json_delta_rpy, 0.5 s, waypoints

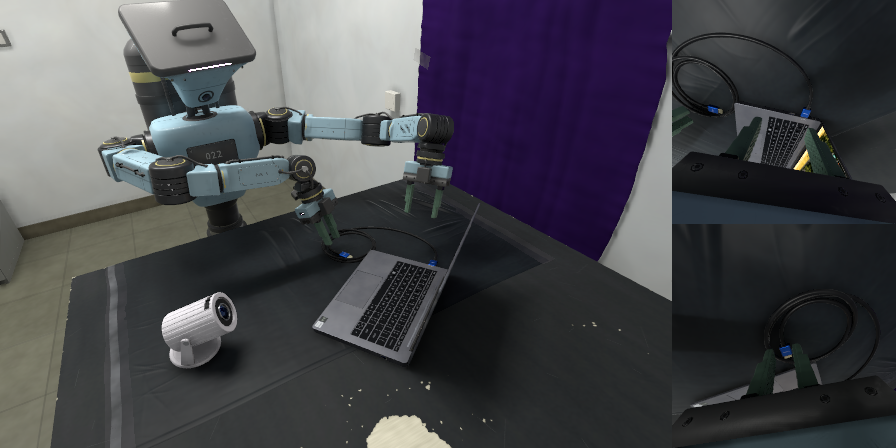R 430 211 53, 30 22 -93, -44 89 7, 25. L 546 420 128, 19 -29 -94, 83 56 0, 60. Camera 1222 -149 634, -77 37 -53, 46 89 -6

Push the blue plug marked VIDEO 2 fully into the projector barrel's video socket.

{"right": {"position": {"x": 29.1, "y": 18.0, "z": -31.1}, "rotation": {"roll": 0.0, "pitch": 0.0, "yaw": 0.8}, "grip": 0.20}, "left": {"position": {"x": 0.0, "y": 0.0, "z": -0.1}}}
